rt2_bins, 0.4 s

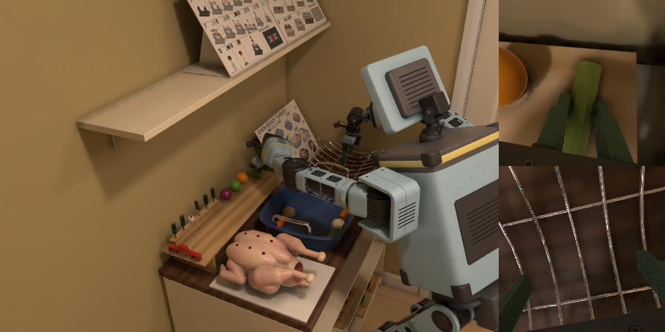R 656 -170 88, 12 7 -99, 50 -86 0, 110. L 769 271 98, 45 16 -88, 35 -94 0, 26. Base. Camera -703 1115 1097, 76 -42 -49, -52 -85 -7

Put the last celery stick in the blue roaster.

0 128 128 128 128 128 128 0 128 128 144 127 127 128 202 128 128 128
